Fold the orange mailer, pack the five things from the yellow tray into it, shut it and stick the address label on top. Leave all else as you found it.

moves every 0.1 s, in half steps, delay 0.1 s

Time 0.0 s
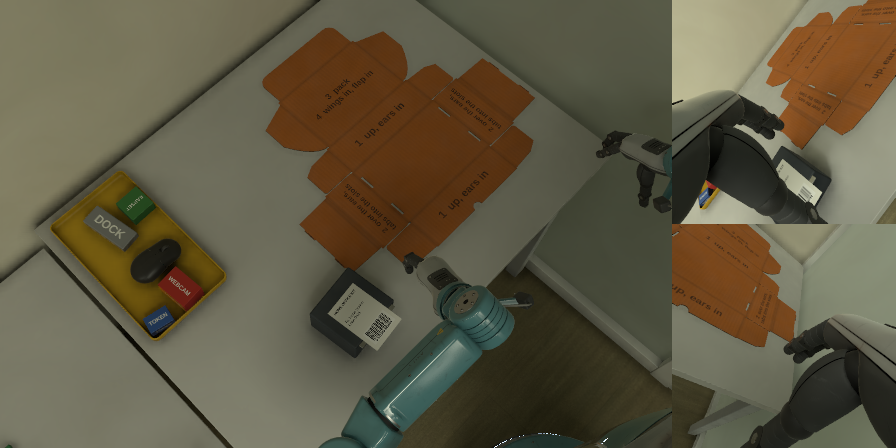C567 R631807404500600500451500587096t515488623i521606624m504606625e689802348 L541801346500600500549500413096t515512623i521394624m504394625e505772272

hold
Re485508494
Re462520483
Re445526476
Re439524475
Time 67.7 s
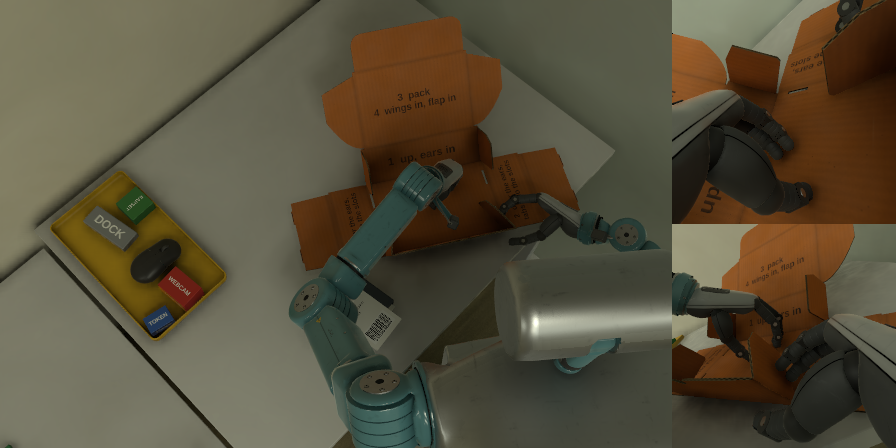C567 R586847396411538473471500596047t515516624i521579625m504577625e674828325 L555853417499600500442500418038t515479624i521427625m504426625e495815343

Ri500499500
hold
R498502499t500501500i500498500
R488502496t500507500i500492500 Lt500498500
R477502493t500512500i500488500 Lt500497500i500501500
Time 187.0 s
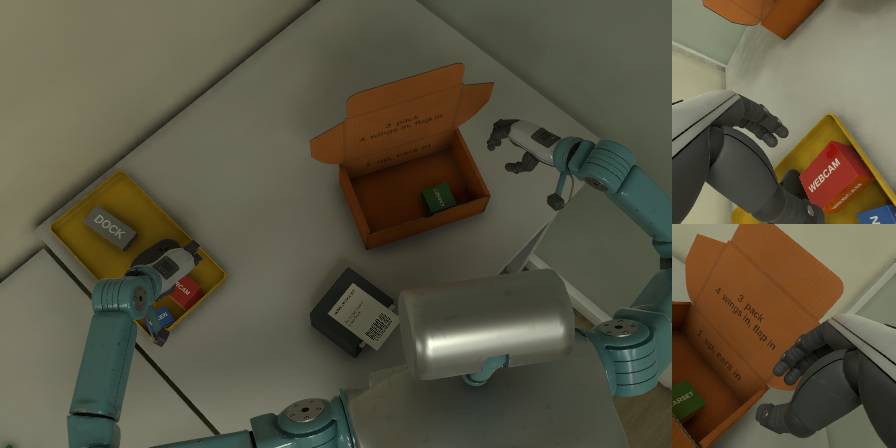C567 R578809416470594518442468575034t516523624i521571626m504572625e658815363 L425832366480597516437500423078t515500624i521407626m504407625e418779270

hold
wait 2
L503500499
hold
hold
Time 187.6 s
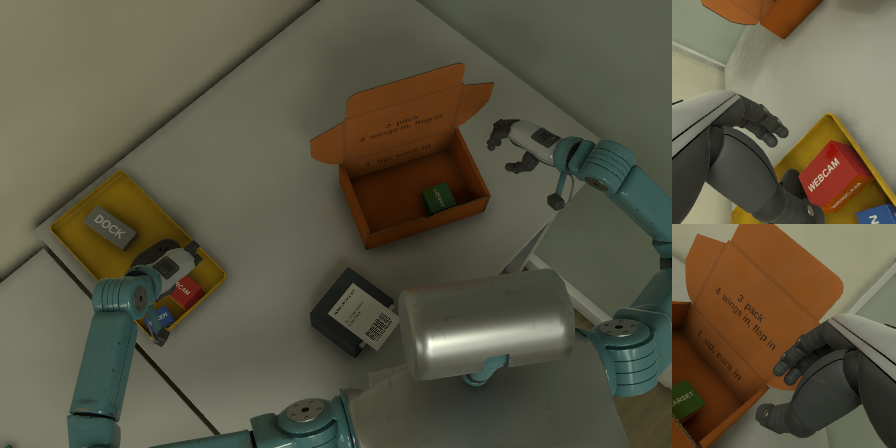C567 R578809416470594518442468575034t516523624i521571626m504572625e658815363 L426832366480597516437500423078t515500624i521407626m504407625e418779270

hold
L496524503
L493548505
L495552504
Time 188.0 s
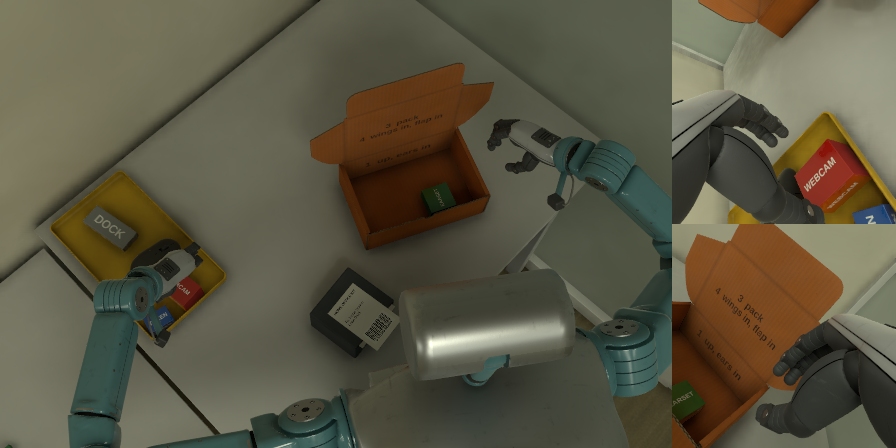C567 R578809416470594518442468575034t516523624i521571626m504572625e658815363 L425837366480597516437500423078t515500624i521407626m504407625e417781271

L499544502500498500500
L500540500
L500538500500500500500
L500524500
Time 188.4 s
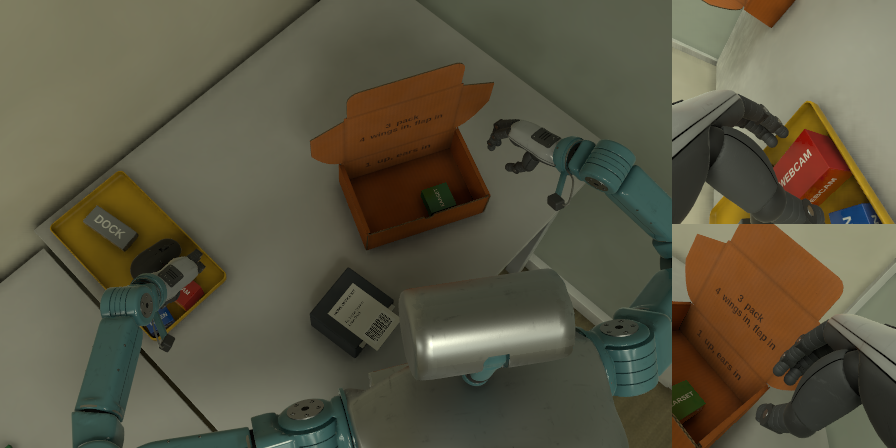C567 R578809416470594518442468575034t516523624i521571626m504572625e658815363 L425846366480597516437500422078t515500624i521407626m504407625e417783272

hold
hold
L500498500t500497500i500502500m500503500
Lt500491500i500507500m500509500
L500496500502500501500t500488500i500511500m500512500
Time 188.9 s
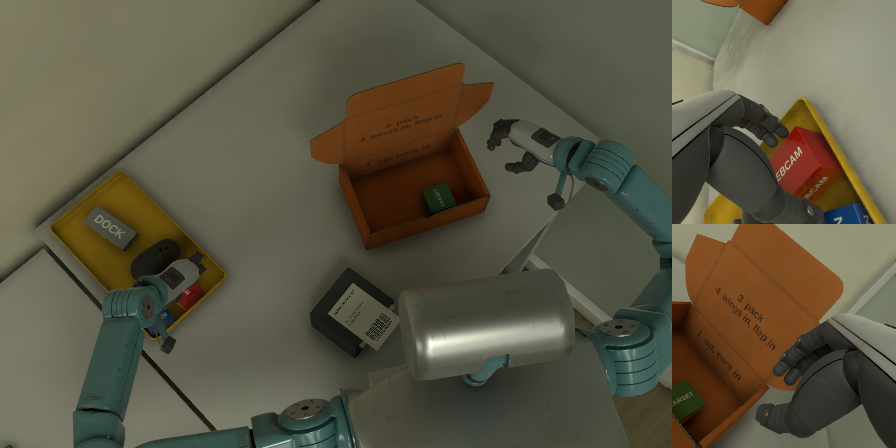C567 R578809416470594518442468575034t516523624i521571626m504572625e658815363 L425847366480597516437500422072t515497624i521410626m504411625e417783272

Lt500488500i500511500m500512500
Lt500489500i500511500m500512500
Lt500490500i500511500m500510500
L497500501t500501500i500505500m500501500
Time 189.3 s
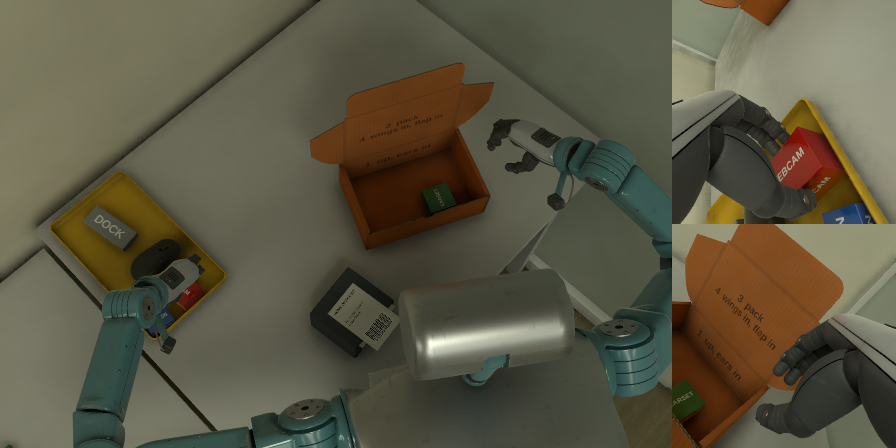C567 R578809416470594518442468575034t516523624i521571626m504572625e658815363 L425847366480597517437500422047t515485625i521423626m504424625e417783272

Lt500501500i500501500
Lt500495499i500502499m500501499
Lt501489499i500505499m500503499
Lt501489499
Lt501489499i499507499m501505500
Li499508499
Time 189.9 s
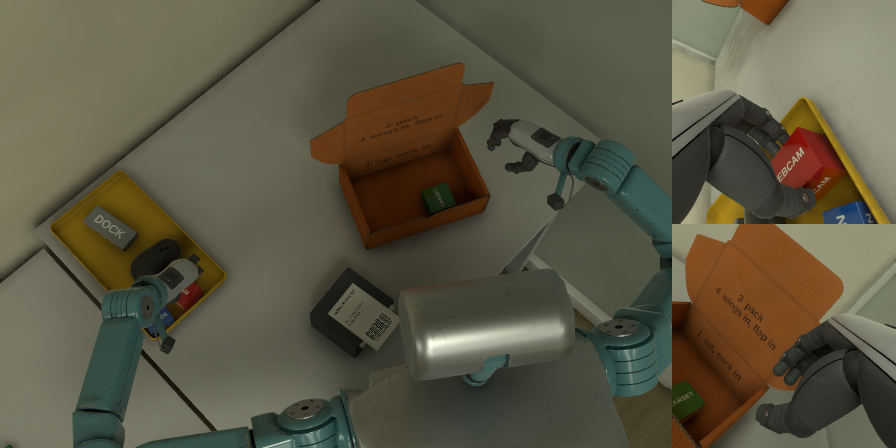C567 R578809416470594518442468575034t516523624i521571626m504572625e658815363 L425847366480597517437500422045t515484624i521424625m504424625e417783272

hold
L502494501i500507499m500505499
L505470503
L515446510
L548448529500504500500
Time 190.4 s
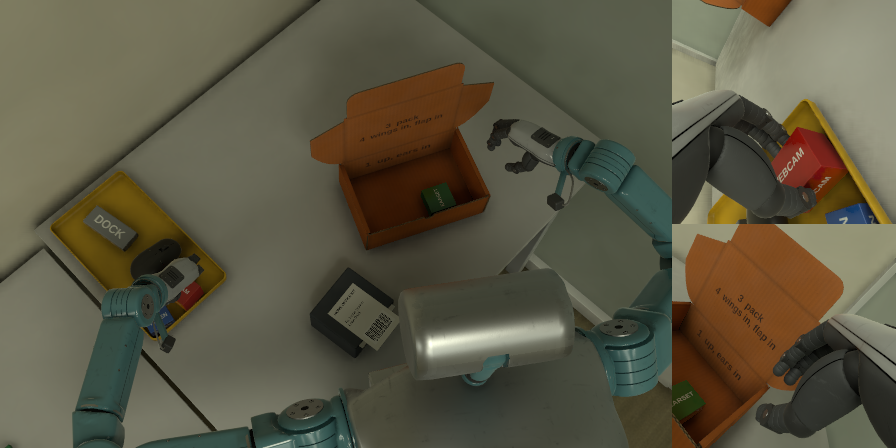C567 R578809416470594518442468575034t516523624i521571626m504572625e658815363 L426843367480597517437500422045t516485625i521425625m504425626e417782272

L585464548500506500500
L607470559500508500500e496562574
L613468560500510500500e502558593
L615466557500512500500
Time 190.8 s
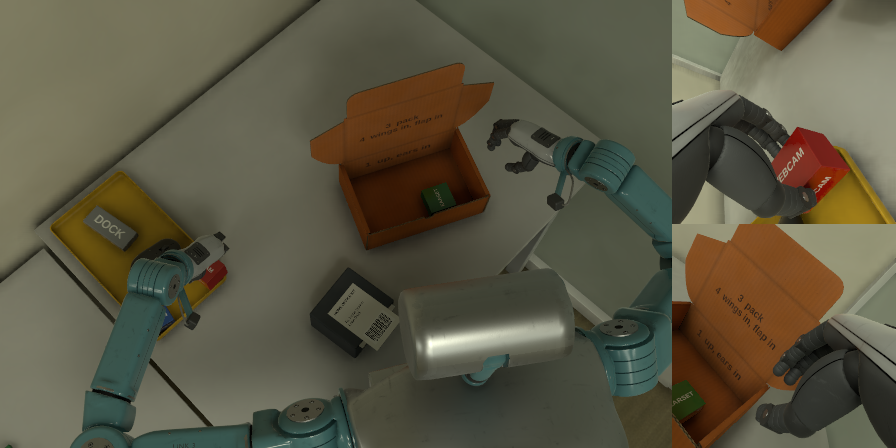C567 R578809416471594518442468575034t516523624i521571626m504572625e658815363 L444834377481597517433500426045t516485625i521425625m504425626e416794287

L617466553500514500500
L617464551500514500500
L619464548502516501500
L618466547502518501500
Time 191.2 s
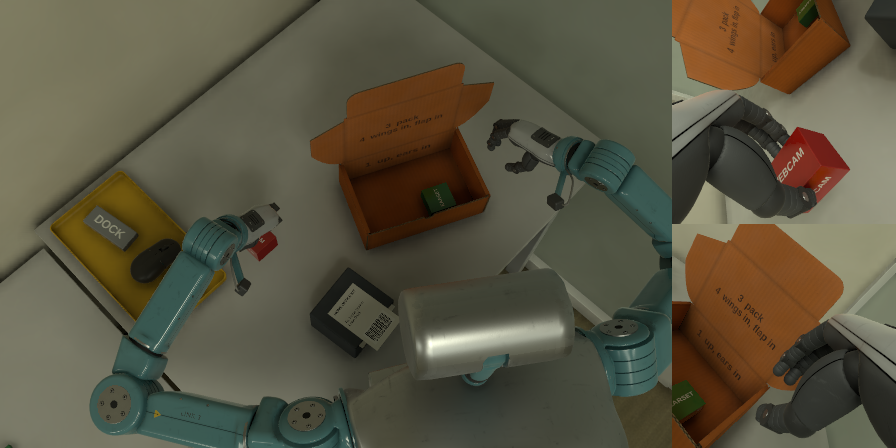C567 R578809416471594518442468575034t516523624i521571626m504572625e658815363 L469827389482596519426499432045t516485625i521425625m504425626e422802311

L618470545501520498500
L621476549501520498500t499489499
L620484551500520500500e572492600
L618496554500520500500
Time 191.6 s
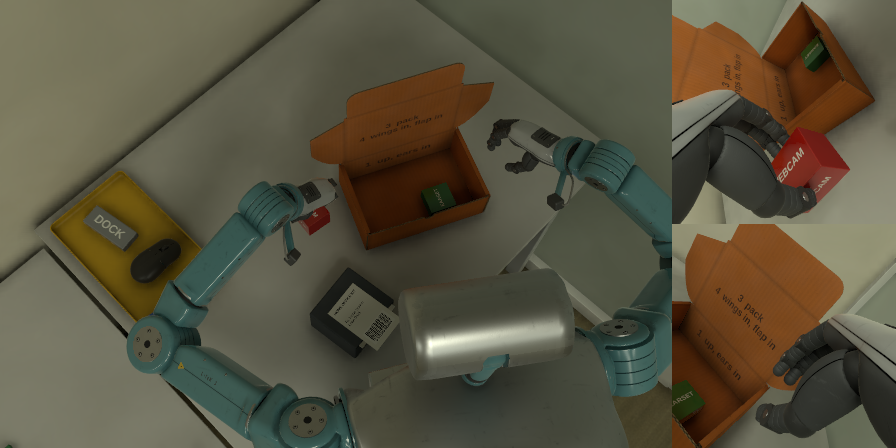C567 R578809416471594518442468575034t516523624i521571626m504572625e658815363 L495821399485596522417499444045t515485625i521425625m504425626e436802334

L617506556501520498500
L616520560501520498500
L611528564503518499500
L607538567503516499500
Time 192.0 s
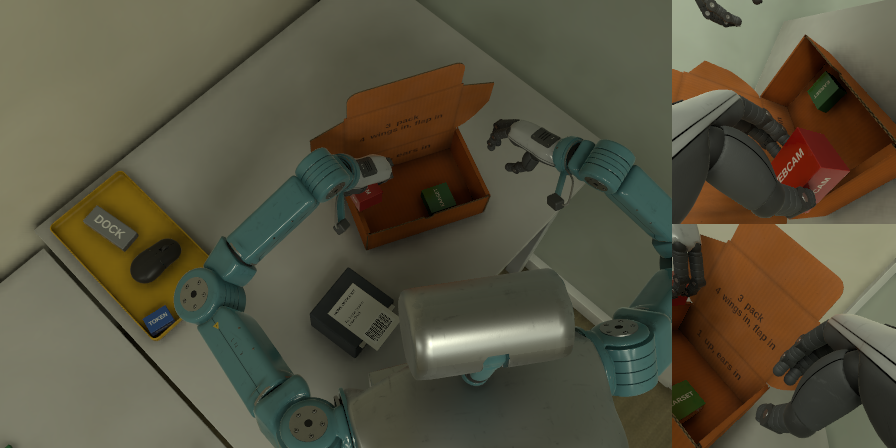C567 R578809416471594518442468575034t516523624i521571626m504572625e658815363 L520824412488597523410499456045t515485625i521425625m504425626e456802350

L603548567501514498500
L593554564501512498500
L580556559503510499500
L556558544503508499500e570500513
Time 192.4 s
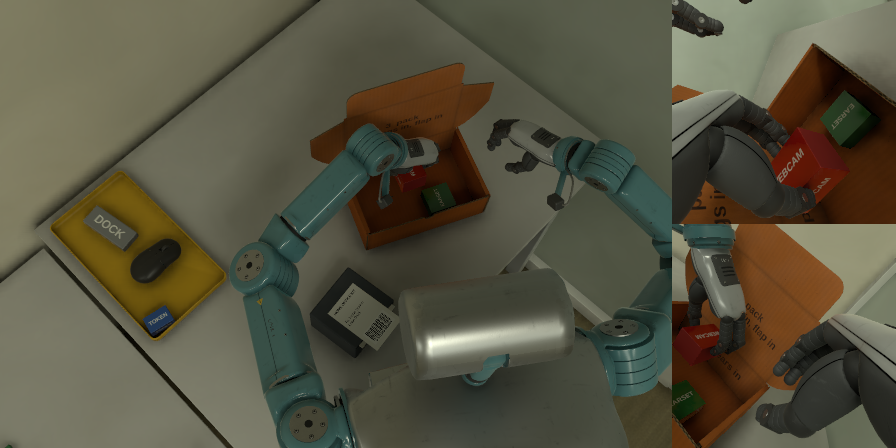C567 R578809416471594518442468575034t516523624i521571626m504572625e658815363 L541834425490597524406499466045t515485625i521425625m504425626e478803358

L533560528e537498506
L511554513e512500502
L502544505501500498500t501489498e498502499
L497524501
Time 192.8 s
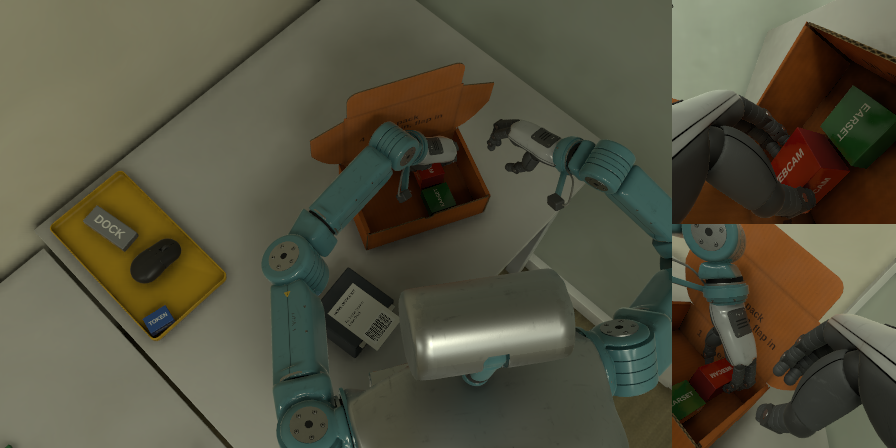C567 R578809416470594518442468575034t516523624i521571626m504572625e658815363 L548845430491596525405499468045t515485625i521425625m504425626e483803359

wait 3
Lt501494500i500503500m500502500
Lt500500501i500501500m500501500
Lt500501500i500499500m500499500
Lt500501500i500498500m500498500
Lt500502500i500498500m500498500
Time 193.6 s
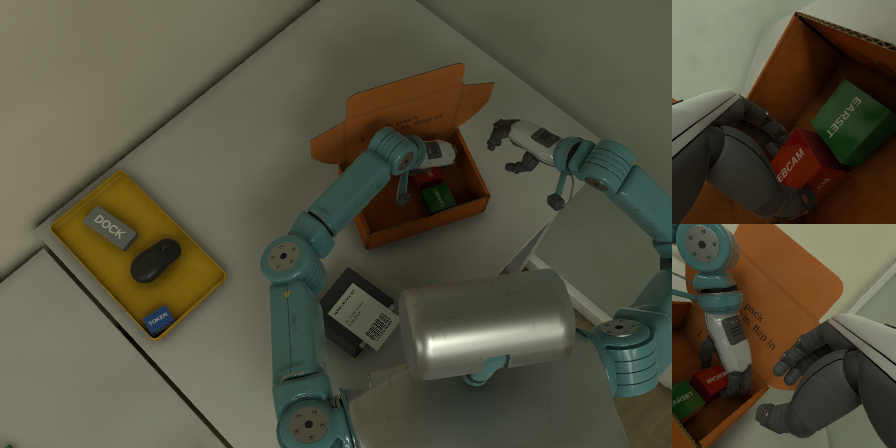C567 R578809416470594518442468575034t516523624i521571626m504572625e658815363 L548847430492596525405500468048t515487625i521424626m504423626e482803359

L500502500t500503500i500497500m500497500
Lt500508500i500491500m500491500
Lt500512500i500486500m500486500
Li500488500
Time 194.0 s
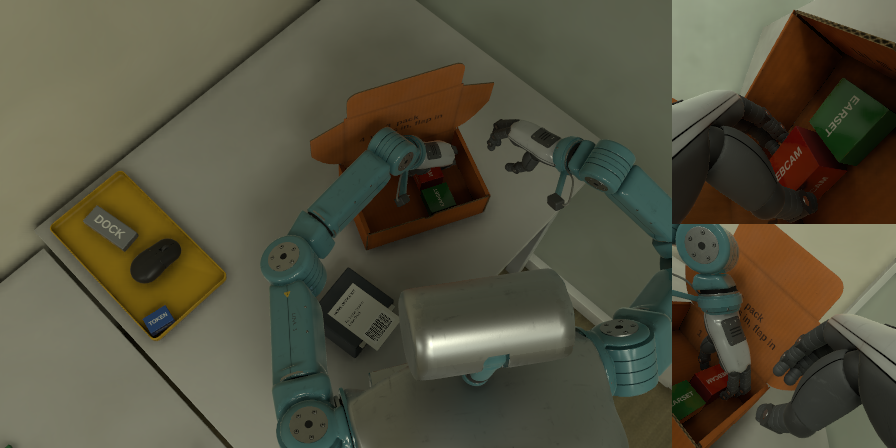C567 R578809416470594518442468575034t516523624i521571626m504572625e658815363 L547848430492597525405500468060t514492625i521417626m504417626e482803359

hold
Lt501502500
hold
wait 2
L496482498
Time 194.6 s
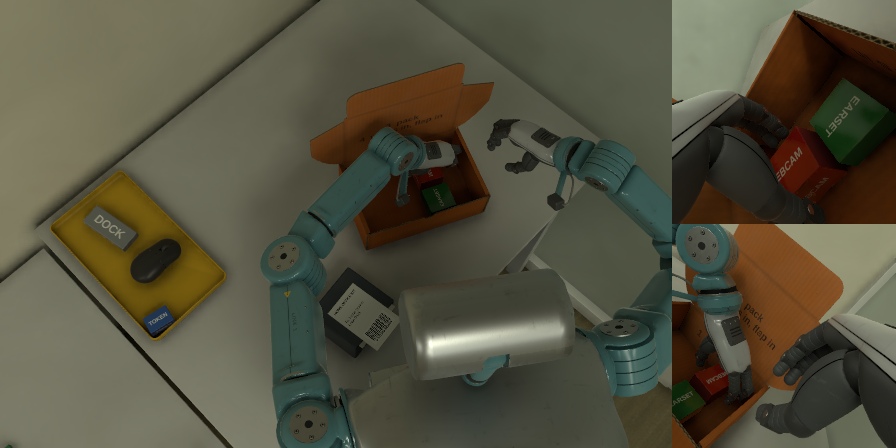C567 R578809416470594518442468575034t516523624i521571626m504572625e658815363 L548847430492597525405500468077t515500625i521408626m504408626e482803359

L489450495
L463432485500496500500
L424436468500494500500
L397448456500492500500
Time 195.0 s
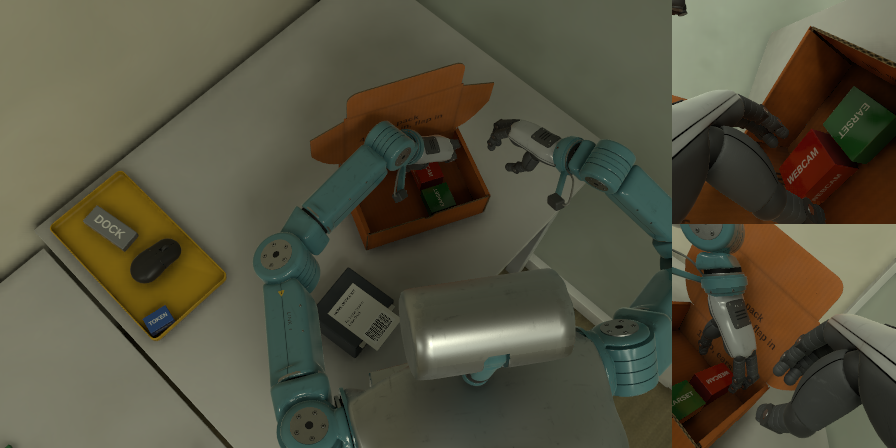C567 R578809416470594518442468575034t516523624i521571626m504572625e658815363 L542837428491596525406500466077t515500625i521408626m504408626e472799357

L385458452501492498500e384488458
L380466454501492498500
L376474456498492499500
L375482458498492499500
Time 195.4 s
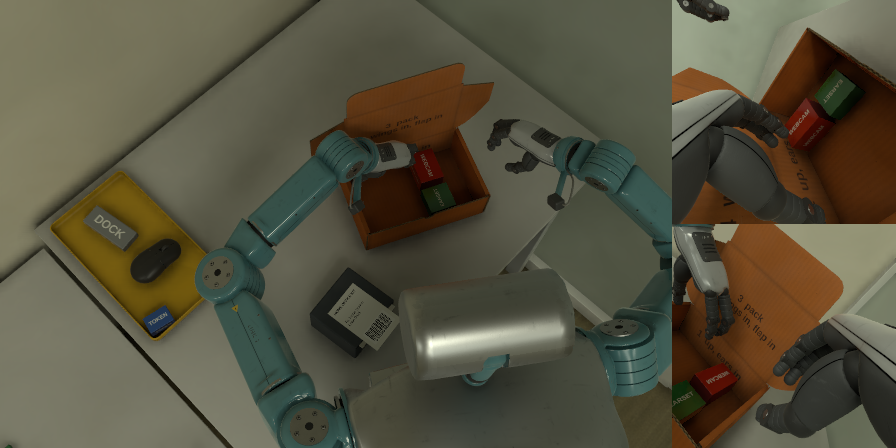C567 R578809416470594518442468575034t516523624i521571626m504572625e658815363 L517828418491596526408502461077t515500625i521408626m504408626e449798347

L373490462497492501500
L370496464497490501500
L370500469498490499500e433494425
L370506473498490499500
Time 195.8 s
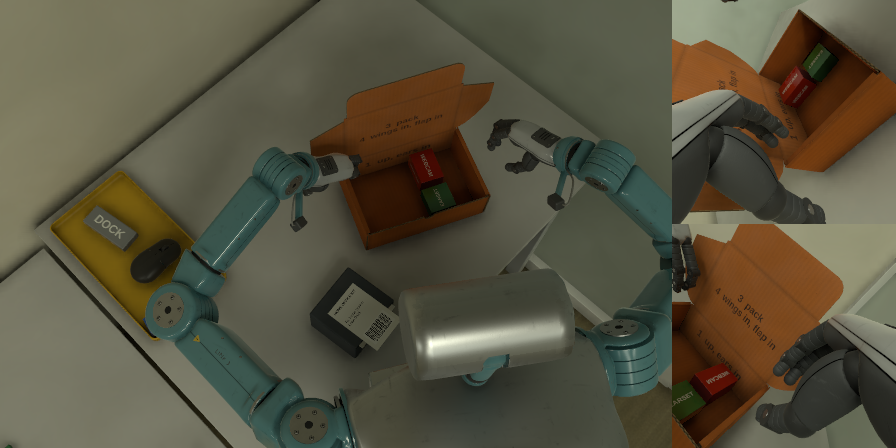C567 R578809416470594518442468575034t516523624i521571626m504572625e658815363 L490826410489596524411502455077t515500625i521408626m504408626e432798331

L371510479499488502500
L371514481499488502500
L371516483497486501500
L370516487497486501500
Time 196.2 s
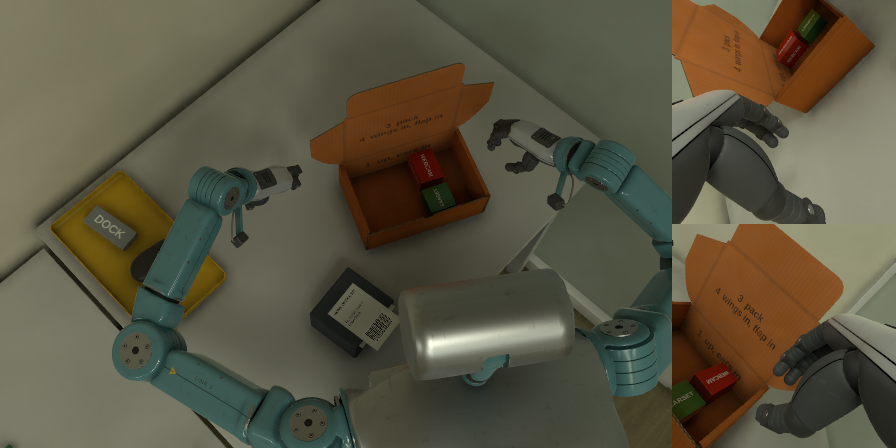C567 R578809416470594518442468575034t516523624i521571626m504572625e658815363 L462828405487596523415501447077t515500625i521408626m504408626e424798317

L370516490500484500500e481492459
L370516490500484500500e485490468
L370514491499482502500
L369514493499480502500
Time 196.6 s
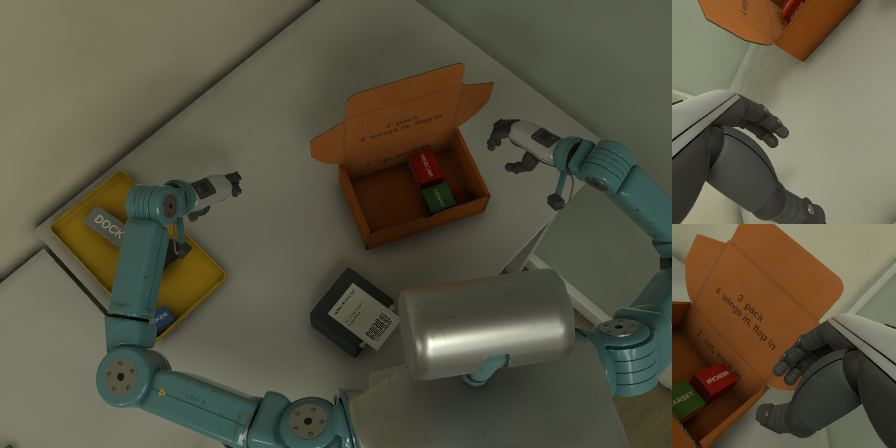C567 R578809416470594518442468575034t516523624i521571626m504572625e658815363 L434832403485597521421501438077t515500625i521408626m504408626e421796310

L369510493499480502500
L369506493499480502500
L370502494499478502500
L381506495499478502500
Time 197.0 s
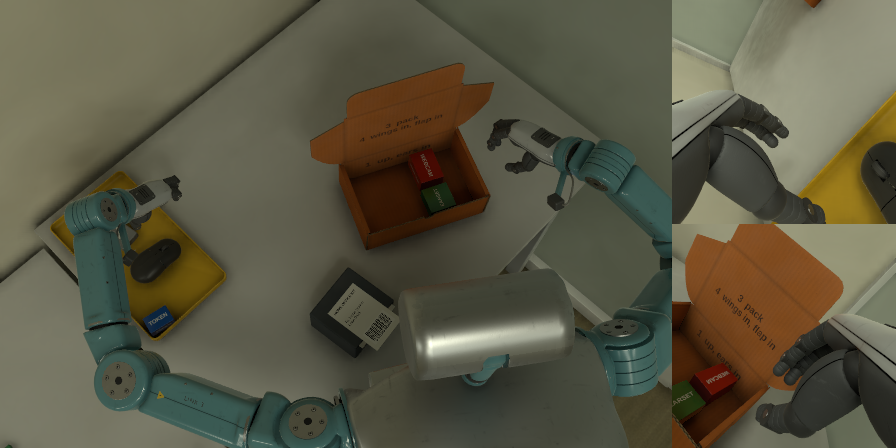C567 R578809416470594518442468575034t516523624i521571626m504572625e658815363 L406834401482597518432501427077t515500625i521408626m504408626e422795313

L397514494501480503500
L430514496501484503500
L470508498
hold
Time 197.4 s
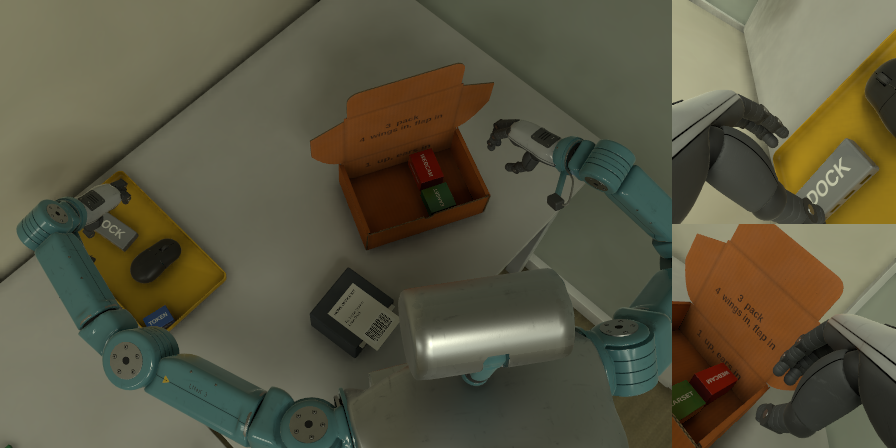C567 R578809416471594518442468575034t516523624i521571626m504572625e658815363 L387836399480597516441501419077t515500625i521408626m504408626e424793320

L499500502
hold
hold
L502524501t500496500i500504500m500505500
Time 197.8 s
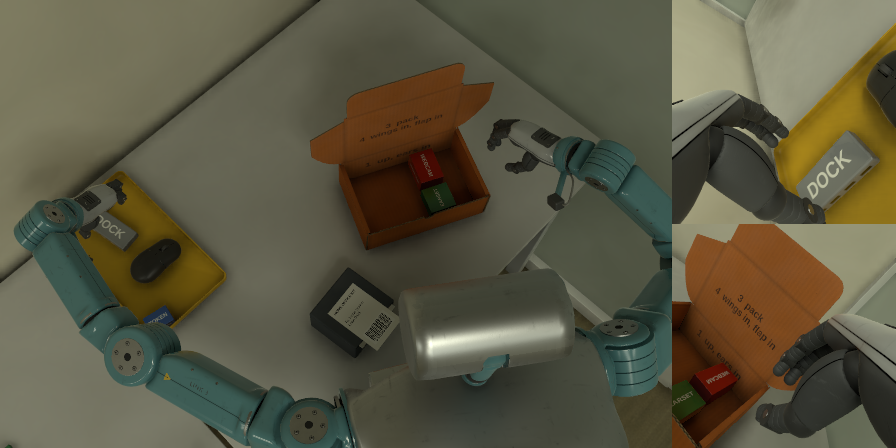C567 R578809416470594518442468575034t516523624i521571626m504572625e658815363 L387836399479597515442500419077t515500625i521408626m504408626e425793320

L503548499t500490500i500510500m500511500
L500554500t500490500i500511500m500512500
L500544500t500490500i500511500m500512500
L502540501t500490500i500511500m500513500
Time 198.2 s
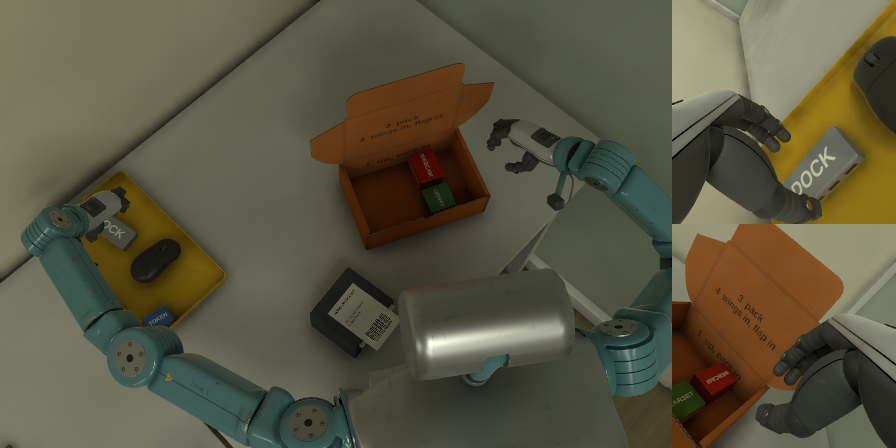C567 R578809416470594518442468575034t516523624i521571626m504572625e658815363 L387845399479597515442500419058t516491625i521418626m504419626e425797321

L500536500t500491500i500512500m500508500
L500524500t500491500i500506500m500506500
Lt500501499i500502499m500502499
Lt500497499i500503499m500503499
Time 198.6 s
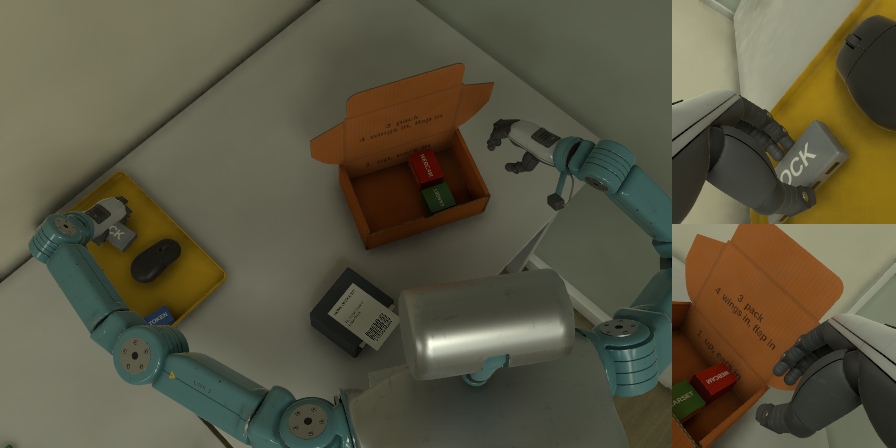C567 R578809416470594518442468575034t516523624i521571626m504572625e658815363 L387851399479597516442500419041t515484625i521427626m504428626e426799321

Lt501492499i500505499m500504499
Lt501489499i499505499
Lt501488499i499507499m500505499
Lm500506499
Li500507499
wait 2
L503472499e491482491
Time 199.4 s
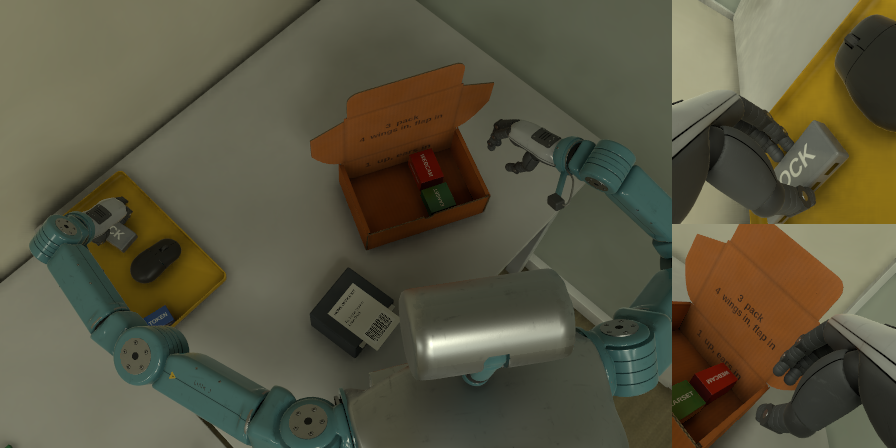C567 R578809416470594518442468575034t516523624i521571626m504572625e658815363 L387851399479597516442500419040t515484625i521429625m504429626e426799321

L511440501498500499500e485474481
L545424505499502497500e477480461
L583430509498506495500e477488452
L609440507498508495500
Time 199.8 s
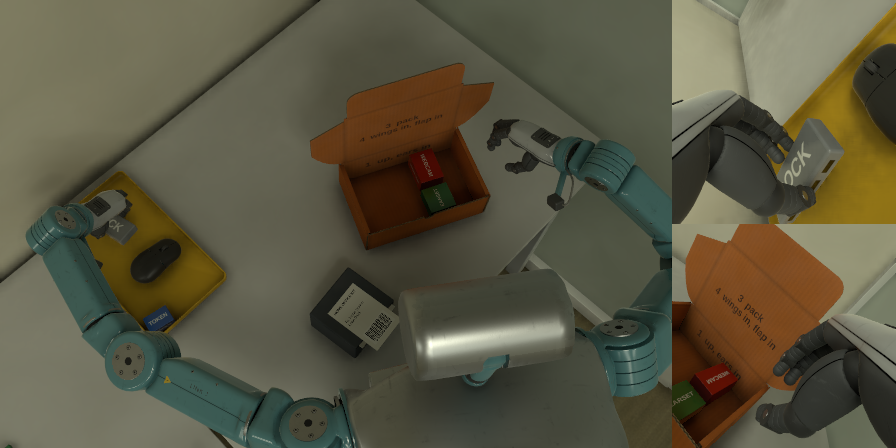C567 R578809416470594518442468575034t516523624i521571626m504572625e658815363 L394839400480597515441500419039t516484625i521428626m504431625e422795314

L621446506498508495500
L626452504499508497500
L628456505499508497500
L629462503500508496500t500489498m501502499
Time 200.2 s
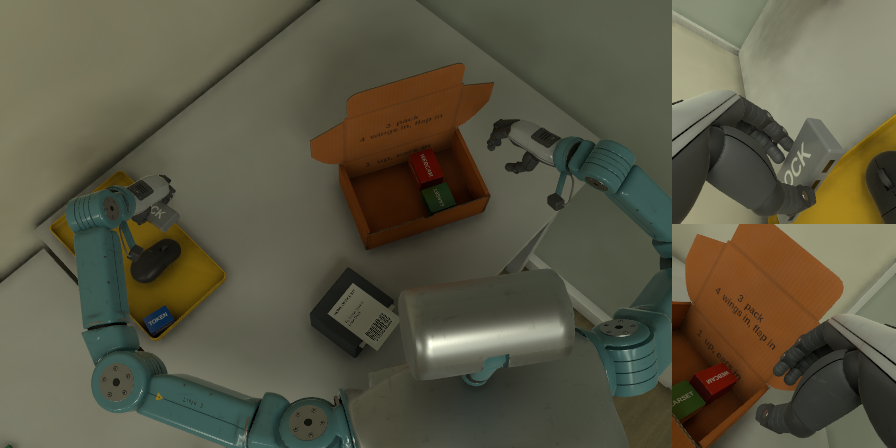C567 R578809416470594518442468575034t516523624i521571626m504572625e658815363 L419828401483597515436501423039t516484625i521428626m504431625e420794309

L630466502500510496500e503490513
L631470502499510497500
L631472502499512497500
L631478502500512500500
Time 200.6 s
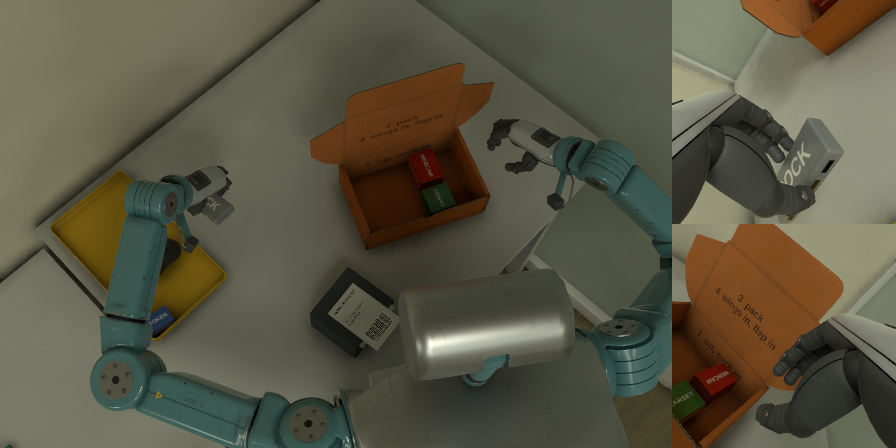C567 R578809416470594518442468575034t516523624i521571626m504572625e658815363 L447821402486598515431501427039t515483624i521428626m504431625e421793313

L631480502500512500500
L633486503500514500500
L632492505501514498500e535498563
L634498506500516500500e540496566
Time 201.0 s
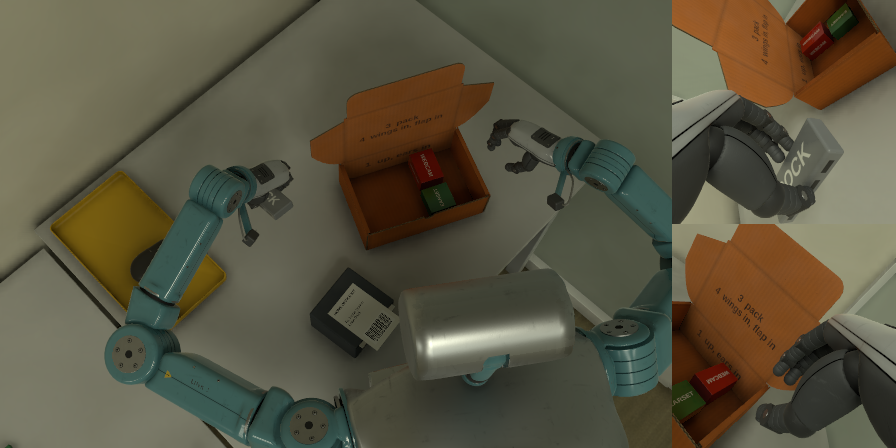C567 R578809416471594518442468575034t516523624i521571626m504572625e658815363 L476818403487598517424501434039t515483624i521428626m504431625e427793325

L633502508502516501500
L631512511502518501500
L629524512502520501500
L623540518504524502500
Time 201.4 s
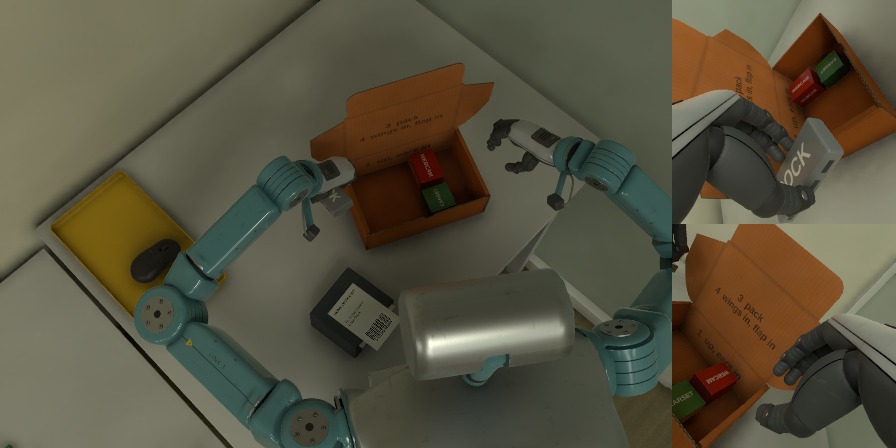C567 R578809416471594518442468575034t516523624i521571626m504572625e658815363 L504819405488597519417501444039t515483624i521428626m504431625e440794341

L612558526504526502500
L585580532504528502500
L551596535504528502500e548540520
L522594527504520502500
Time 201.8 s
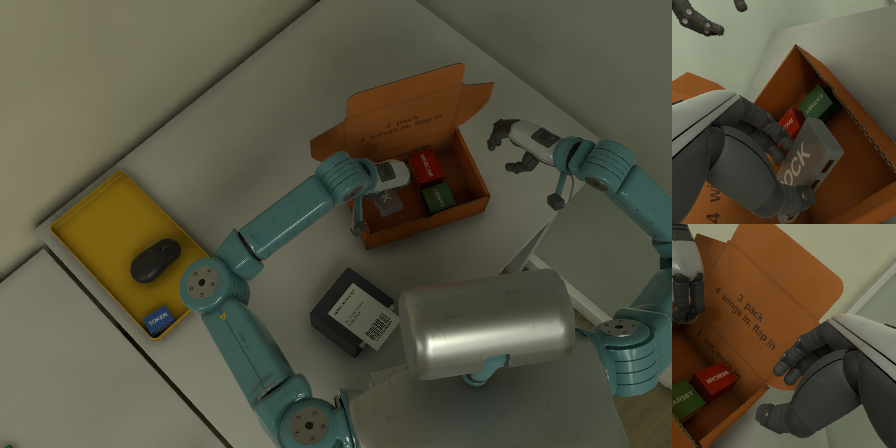C567 R578809416471594518442468575034t516523624i521571626m504572625e658815363 L526834411490597523408500462039t515483624i521428626m504431625e454802349

L503582515503510499500
L496564507
L496548503
L498526499t502490499
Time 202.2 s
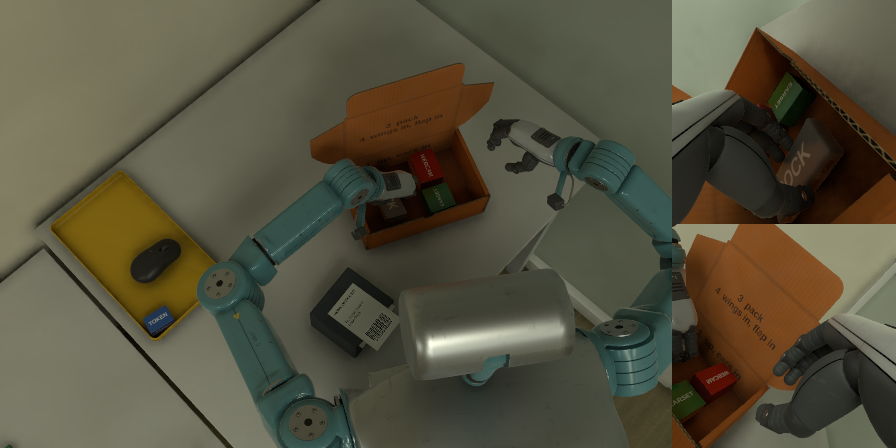C567 R578809416470594518442468575034t516523624i521571626m504572625e658815363 L527849414492597525405500468039t515483624i521428626m504430625e456809348

L498514499499500502500
hold
hold
L496508498t501491499i500504499m500500501
